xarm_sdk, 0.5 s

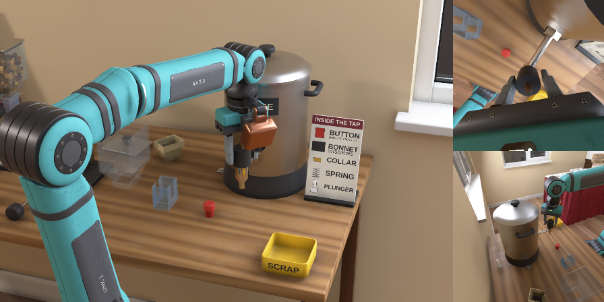R 435 -217 964, 0 0 -100, 51 -86 0, 51. Base. Camera -1035 -331 1731, 89 9 -46, 9 -100 -2
arm.set_servo_cartesian([435.0, -217.4, 963.8, -179.9, -0.1, 30.4])
arm.set_gripper_position(396)
base.move(0.0, 0.0, 0.0)

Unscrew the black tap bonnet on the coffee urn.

arm.set_servo_cartesian([434.6, -216.8, 964.0, -179.9, -0.1, 65.7])
arm.set_gripper_position(251)
